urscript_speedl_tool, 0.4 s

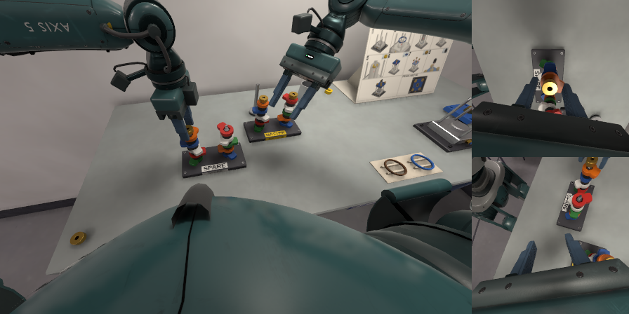R 116 233 322, -44 82 -38, -66 0 75, 54. L -125 277 298, 1 100 1, 2 -1 100, 46. Base. Head -11 53. Camera 427, 0 80 60, 100 0 0

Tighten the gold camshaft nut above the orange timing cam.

speedl(in_tool([0.000, 0.000, 0.000, 0.00, 0.00, 0.00]), a=5) # right
rq_move(130) # right
speedl(in_tool([-0.008, 0.000, -0.002, 0.00, 0.00, 0.00]), a=5) # left
rq_move(242) # left
set_base([0.000, 0.000, 0.000])
set_head([0.00, 0.00])
